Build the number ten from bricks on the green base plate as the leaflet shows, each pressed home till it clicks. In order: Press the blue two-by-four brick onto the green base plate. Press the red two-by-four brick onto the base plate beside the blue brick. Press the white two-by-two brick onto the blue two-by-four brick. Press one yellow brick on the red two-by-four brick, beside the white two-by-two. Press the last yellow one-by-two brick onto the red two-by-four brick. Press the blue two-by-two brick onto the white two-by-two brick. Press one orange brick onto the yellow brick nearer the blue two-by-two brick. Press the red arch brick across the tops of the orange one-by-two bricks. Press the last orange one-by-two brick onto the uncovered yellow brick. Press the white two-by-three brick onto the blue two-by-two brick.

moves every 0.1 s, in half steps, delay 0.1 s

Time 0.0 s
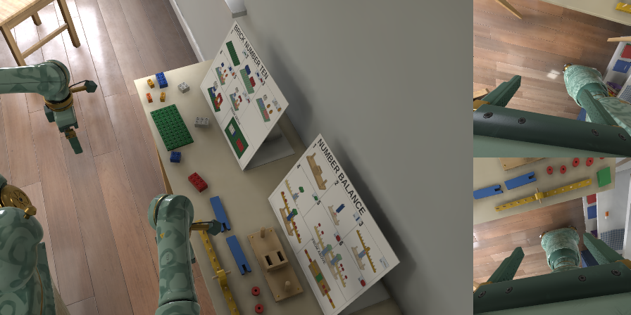C554 R462774376500600500533500406110e465721304 L383765466500600499534499406110e318697438

hold
L498500500
L498502507499502496500
L496508517496506493500
R498498499 L493516531493508487500
L491528539492512484500
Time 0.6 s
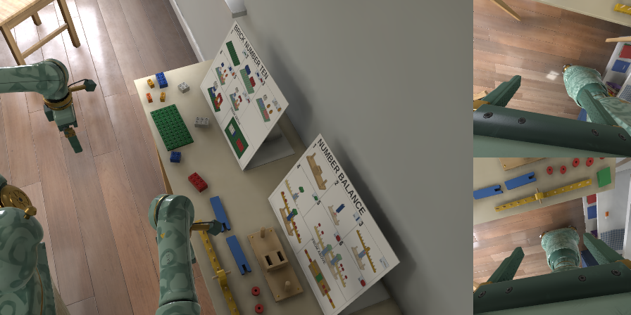C554 R462774376500600500533500406110e465721304 L383766467502600498532497405110e316699439

L493540545491518482500
L498556548489524480500e471588559
L508572548488528478500e477604565
L521588544491534480500e494610567
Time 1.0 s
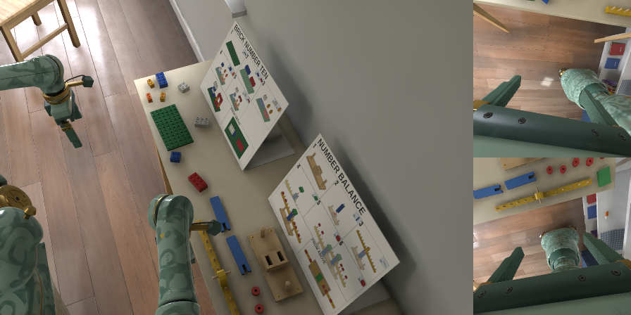C554 R462773376500600500533500406110e465721304 L381775477516598489518486403110e310714449

L536600536493542481500e513612569
L554608526496550483500e534616570
R500500500 L571608513500556485500e558606566
L587604501505562488500e579594561
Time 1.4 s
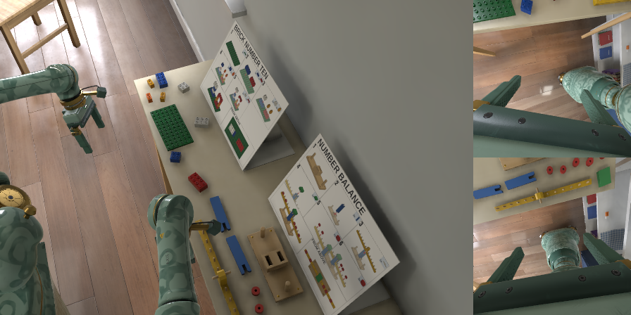C554 R461773376500600500533500406110e465721304 L389796485525594475484479404110e312738465

L597594494510566491500e595578557
L601576491517568494500
L599560492522570497500
L593544493524568498500e611520524
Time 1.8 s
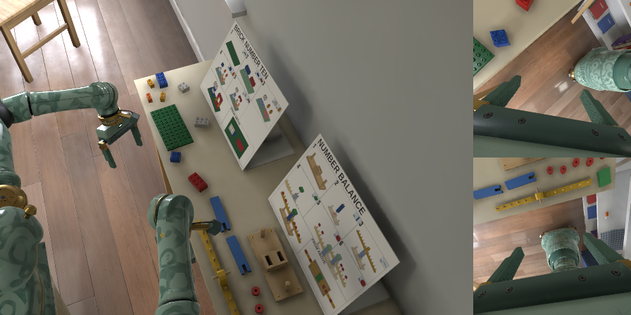C554 R462774376500600500533500406110e465721304 L406814485519593469444485418110e333755476

L589526500529564501500e604496513
L579504509532558502500e594482505
L567496512530550503500e582478500
L553490516528540503500e565476496
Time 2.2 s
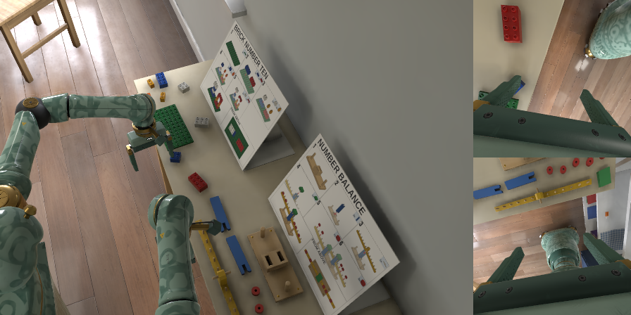C554 R462774376500600500533500406110e465721304 L426823485506598480411496454110e356757480

L541486515523532502500e548476494
L528486512517522502500
L514490507509510502500
L504496501504504501500
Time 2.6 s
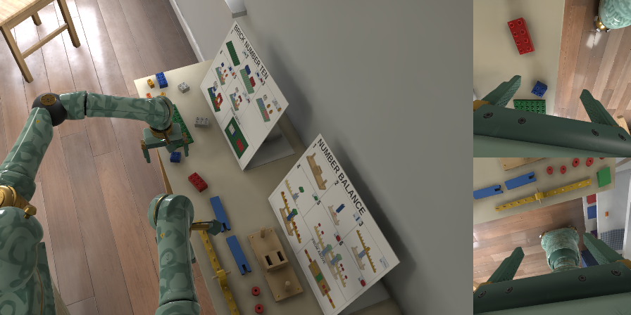C554 R462774376500600500533500406110e465721304 L437821488501600497402500481110e368752479

hold
hold
hold
hold
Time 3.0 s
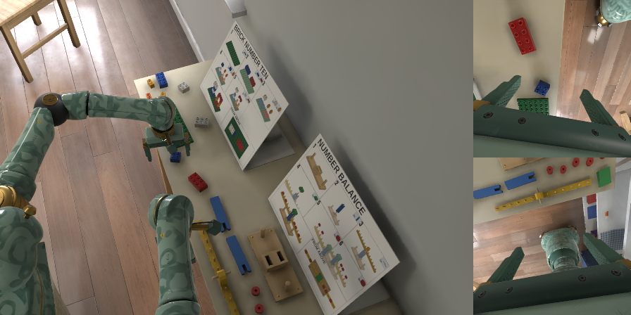C554 R462774376500600500533500406110e465721304 L438820489500600500401500484110e368752479

hold
B501502501
B503505502
B506509503
B508512504
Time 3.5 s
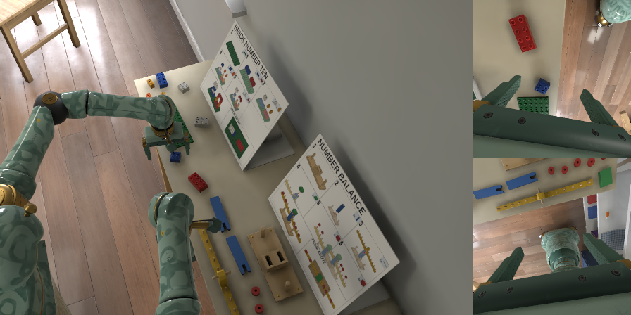C554 R462773377500600500534500406110e465721306 L438820490500600500401500484110e368752480

B510515505
B512519506
B514522507
B516524509
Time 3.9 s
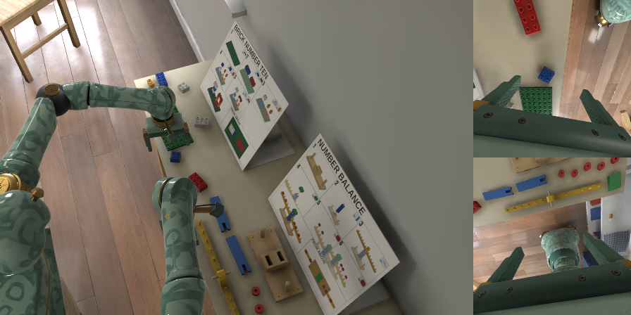C554 R463774387500600500535500406110e467721315 L438820499500600500402500482110e368752488

B518527510
B519529510
B520531510
B521533511
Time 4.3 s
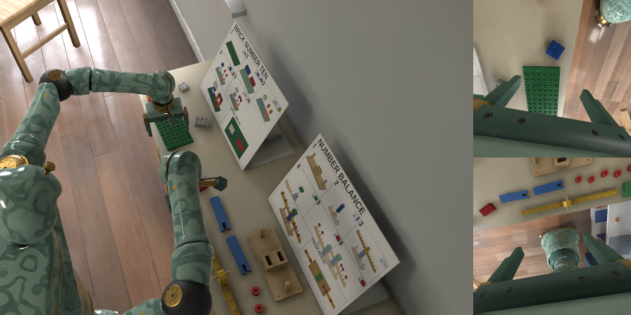C554 R465774406500600500538500408110e471721332 L436820517500600500402500479110e367752501

B521534512
B522534512
B523535512
B523535512
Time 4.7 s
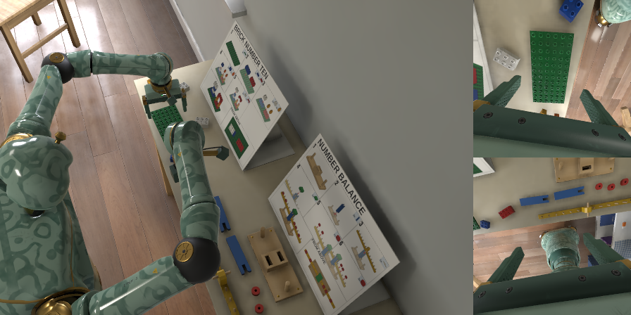C554 R466773427500600500541500409110e475721353 L433820537500600500403500476110e365752519

B523535512
B522535512
B522535512
B521533511
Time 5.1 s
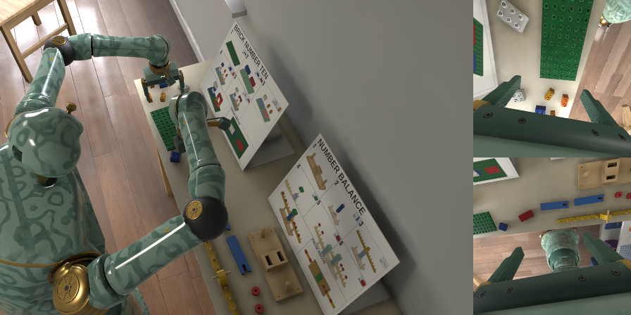C554 R466774449500600500545500411110e478721375 L430820558500600500404500472110e362752537

B520531511
B519529510
B518527509
B516525509
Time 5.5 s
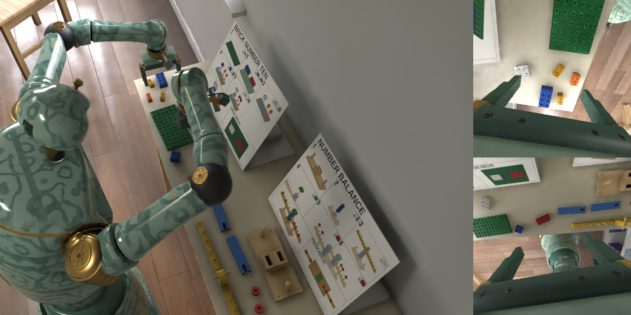C554 R466774468500600499547500412110e480721396 L426821576500600500405500469110e359752553

B514522508
B512519506
B510516505
B508513505
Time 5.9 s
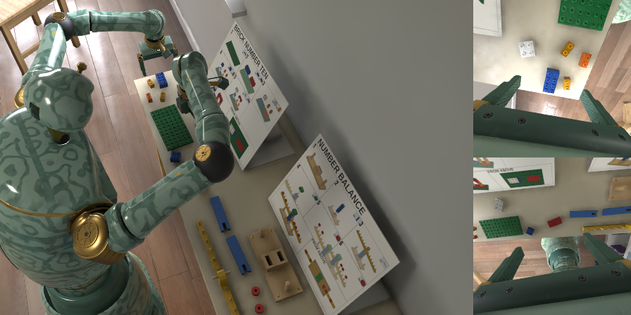C554 R466774482500600499549500413110e481721410 L423820588500600500406500467110e356752565

B506509504
B504505502
hold
hold
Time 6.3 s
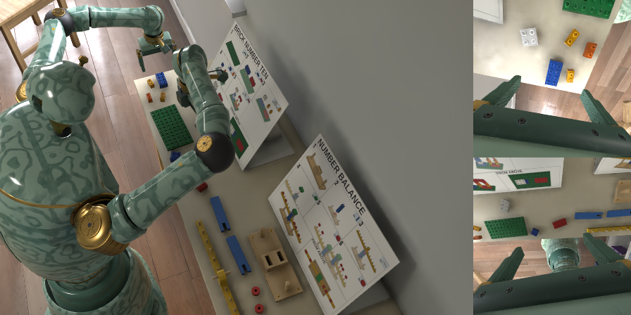C554 R465774487500600499550500414110e482721416 L422821593500600500406500466110e355752570

hold
hold
hold
hold
L504518493500500500460
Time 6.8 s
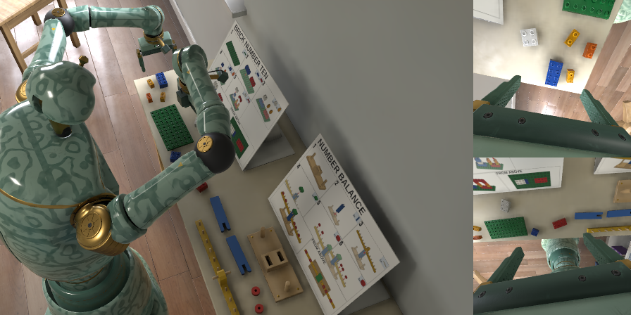C554 R465774487500600500550500414110e482721416 L422820593500600500406500466110e355752570

L508538490500502500460
L506548492500502500460
L503544495500500498470
L500526498
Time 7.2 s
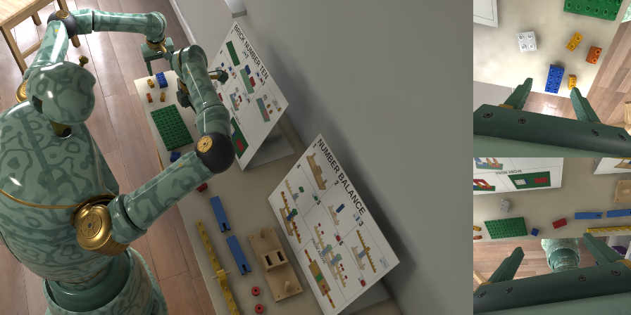C554 R465774486500600500550500414110e482721416 L423827591499600500406499467062e357754570

hold
hold
hold
hold
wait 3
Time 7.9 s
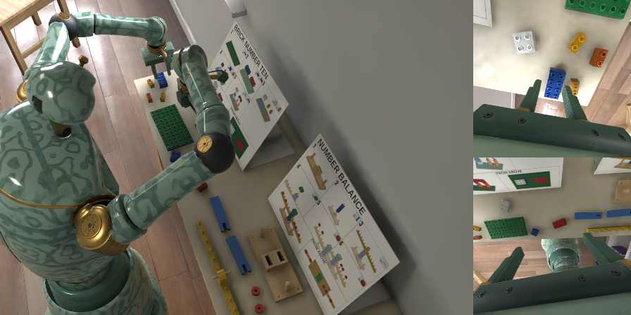C554 R465774486500600500550500414110e482721416 L423831591500600500406500466040e357756570

L500498498
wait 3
L494508501
L489518505
L490526502
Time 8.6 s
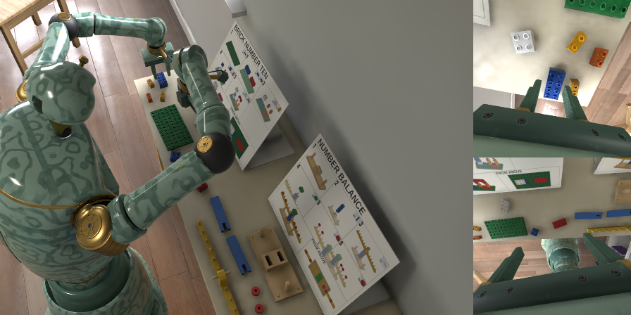C554 R465774486500600500550500414110e482721416 L423832591500600500406500466040e357756570

L496526499500502502500
L500522500
L500516500
L500508498
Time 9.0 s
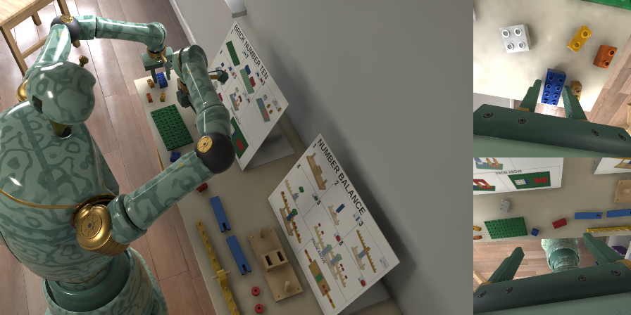C554 R465774486500600500550500414110e482721416 L422838592499600500406499467040e358758570

hold
hold
L500498500500500500460
hold
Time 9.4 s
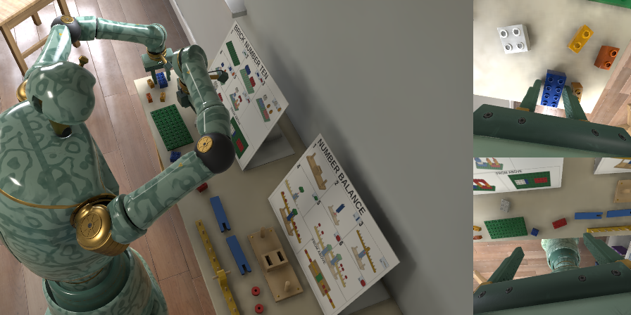C554 R465774486500600500550500414110e482721416 L422838591499600500406499467035e358759570

hold
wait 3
L499470496
L501442489500498498500
L507438461
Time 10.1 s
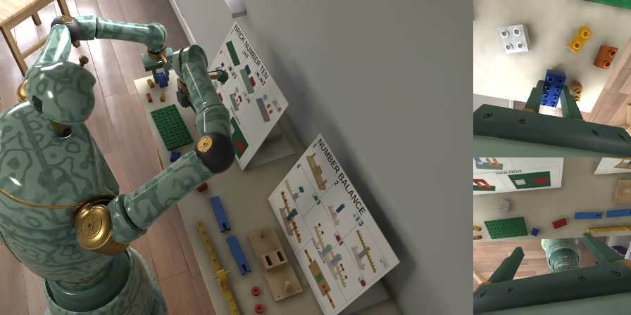C554 R465774487500600499550500414110e482721416 L422836591499600500406500467030e357758570

L512452431500496500500e492474500
L515466412
L515478403498496500500
L516488399498496500500
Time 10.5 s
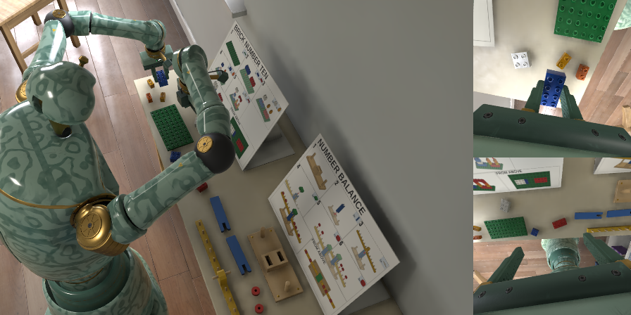C554 R465774486500600499550500414110e482721416 L424825578500600501406501465030e355753570

L516496399498496500500
L516502399498496500500
L515510403498496500500e539492499
L512522425
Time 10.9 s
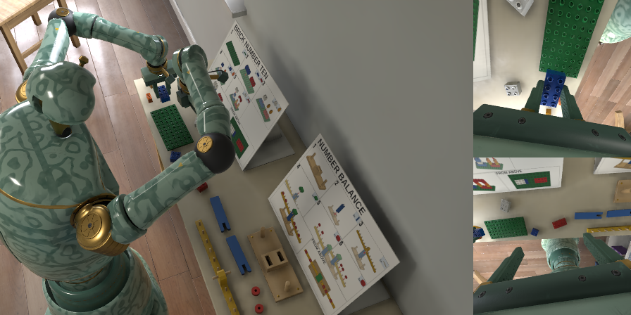C554 R465774486500600499550500414110e482721416 L427824560500600501407500462030e359751570

L510528448
L503520472498498499500
hold
hold
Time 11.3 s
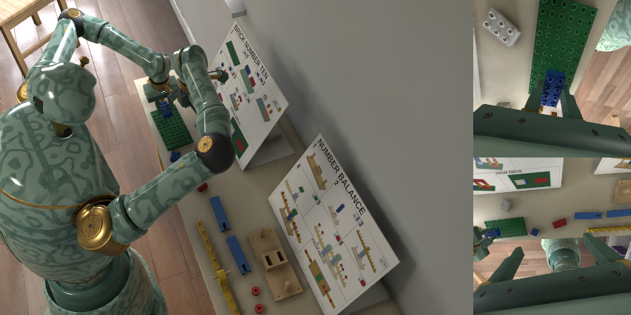C554 R465774486500600500550500414110e482721416 L430829545500600500408500460030e366752569

L500500500
L500504500
L499518504
L498532509
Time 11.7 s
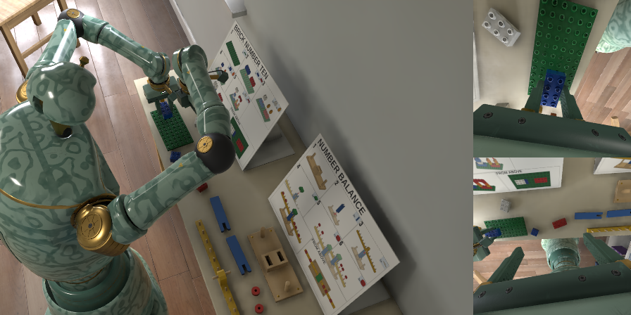C554 R465774486500600500550500414110e482721416 L430829545500600500408500460030e365752569

L498528507
L499516502502500500500
L498510499
L500510498
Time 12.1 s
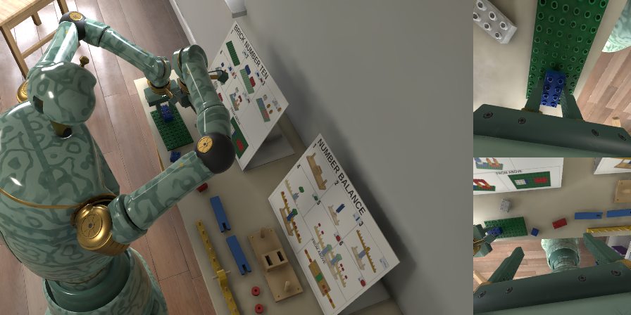C554 R465774487500600500550500414110e482721416 L429835547500600500408500460030e366755569

hold
hold
L500506498
L500512498
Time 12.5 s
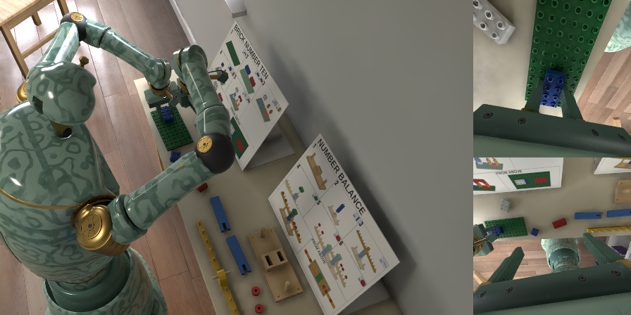C554 R465774486500600500550500414110e482721416 L429836546500600500408500460030e366756569

L500518498
L500524498
hold
hold
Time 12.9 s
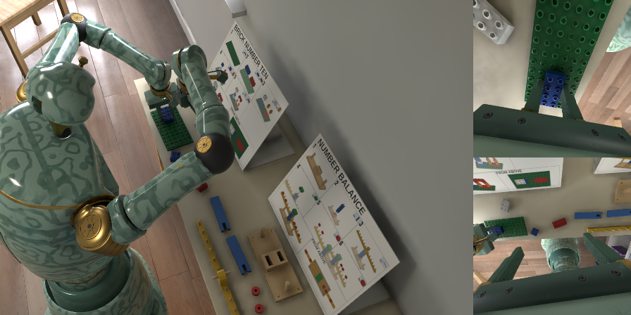C554 R465773486500600500550500414110e482721416 L430837546500600501408501460031e367756569

L500510500
L500502500498500500517
hold
hold
L498498499
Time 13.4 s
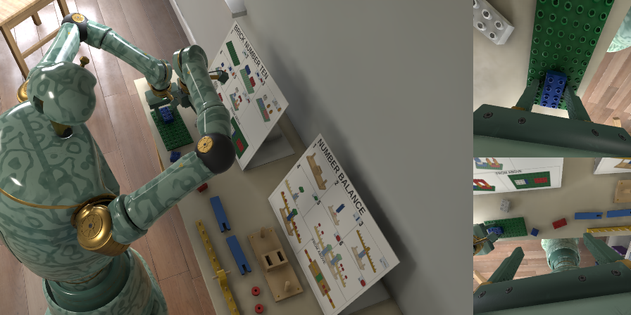C554 R466774486500600499550500414110e482721416 L430838546500600500408500460048e367756569

R501500496500502500500 L500492498500500500507
R514504474500518500500 L502466493
R530508445500536500500 L508442482500498500500
R545510417500552500500 L520442450500494500500
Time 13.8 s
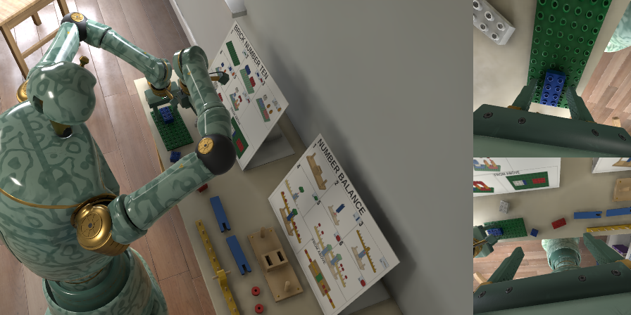C554 R467774484500600499545500411110e483721414 L430835546500600500408500460054e367755569

R553514400500564500500 L533456419500492500500e559466487
R558518393500570500500 L542472403500492500500e583468477
R559522390500570500500 L542482397500490500500
R560524392500570500500 L540488397500490500500
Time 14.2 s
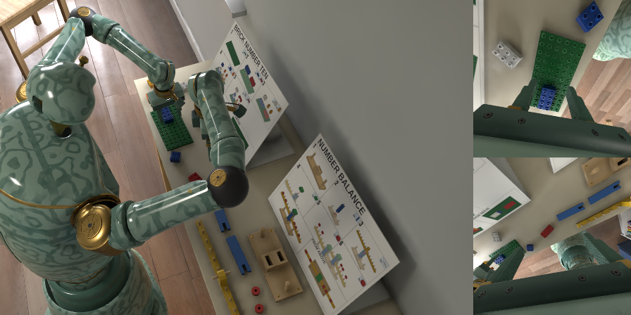C554 R476777467500600500508500400110e489724393 L435825534500600500410500456054e378748567

R558526393498572500500 L540494397498492499500
R558528395498572500500 L542500397498492499500
R556532395500570500500 L540502397498490500500
R556536395500570500500 L541506399500490500500
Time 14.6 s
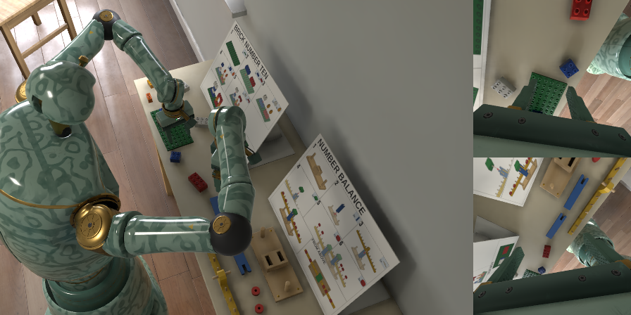C554 R490783441500600500450500413110e490731369 L445824509500600500414500449054e398745557

R556538395498572500500 L541512399500492498500
R557540397498572500500 L541516399498492499500
R555542400498570499500 L540520403498492499500
R555544398498570499500 L532530422500492498500
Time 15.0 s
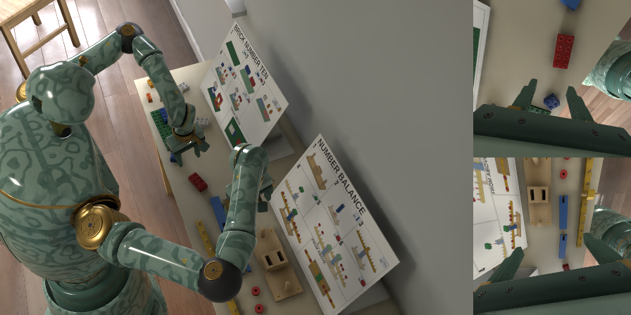C554 R501790421499600501416500446110e484740348 L453826489499600501417500444054e416746542

R554544402500568500500 L522534447500494498500
R546538418500558500500 L510524473
R534528438498544499500
R518516467498524499500
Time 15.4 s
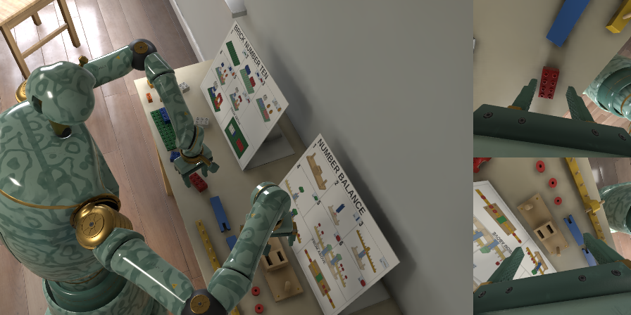C554 R514801398499600501400499499110e476748336 L460832474499600501420500439054e424751530

R505504488
hold
R500498500
hold
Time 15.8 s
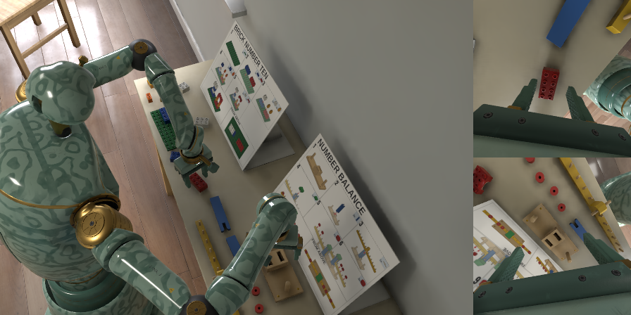C554 R516803393500600500400500510110e475749334 L460832474500600500420500439054e424751531

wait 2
R499498502
hold
L500500502
hold
L498500500
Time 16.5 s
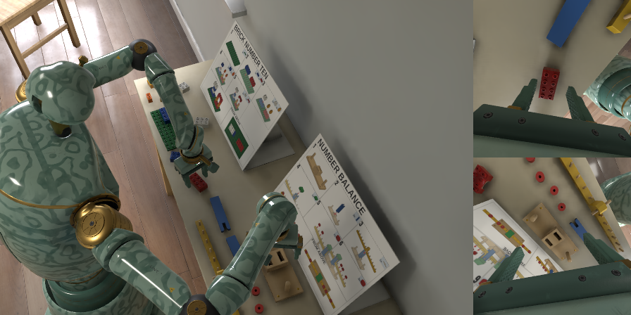C554 R516803394500600500400500509110e475749334 L460832474500600500420500440054e424751531

L499500502500498500500
L500504510500494500500
L503510512
L501520506
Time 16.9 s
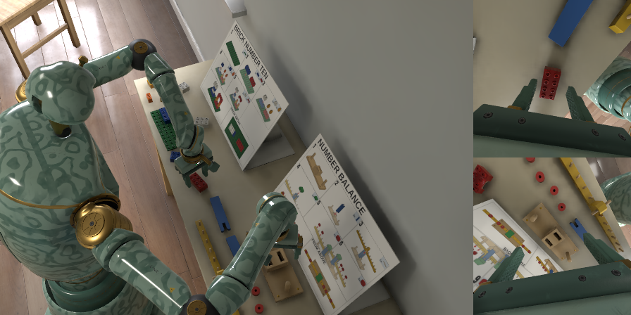C554 R516803394500600500400500509110e475749334 L460833475500600500422500438054e424751531

L500524502
L498520499
L498512499
hold
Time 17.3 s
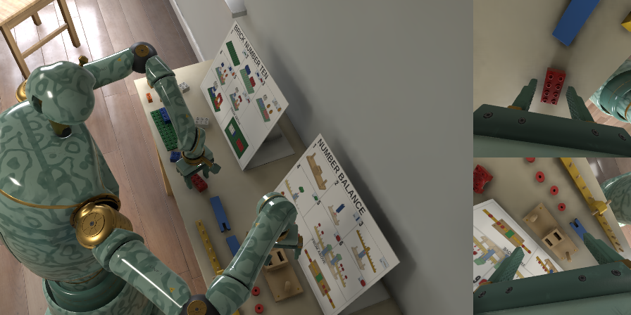C554 R516803394500600500400500509110e475749334 L460838476500600500422500437054e424755531

hold
L500500500500500500460
L500500500500500500460
L498498500500500500460
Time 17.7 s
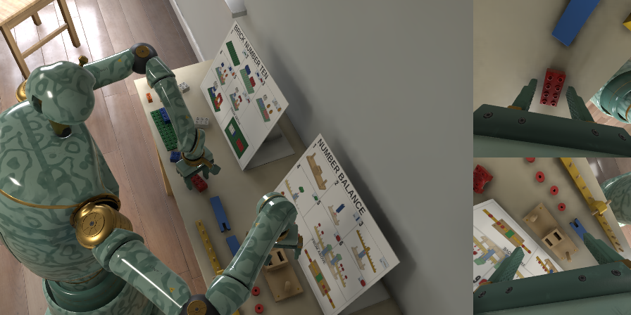C554 R516803394500600500400500509110e475749334 L460838476500600500422500437054e424755531

L498498500500500498469
hold
hold
hold
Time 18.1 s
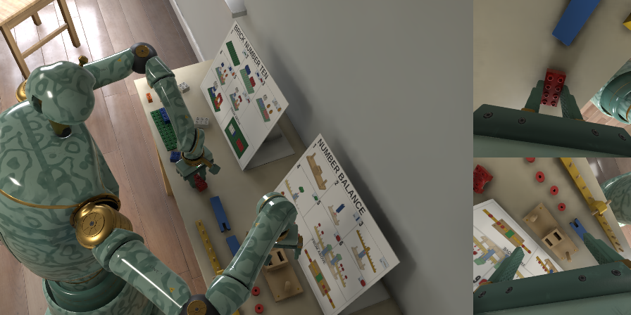C554 R516803394500600500400500509110e475749334 L460838476501600500422500437030e424755532

hold
L497468505
L493438514500504500500
L480438544500508502500
L468454576500512502500
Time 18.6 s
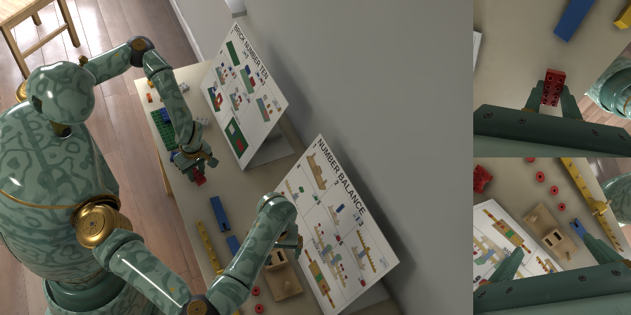C554 R516803394500600500400500509110e475749334 L459830479501600500421501439030e422750534

L460470595500514502500
L457482599500514502500
L457492599500514502500
L457498599502514501500
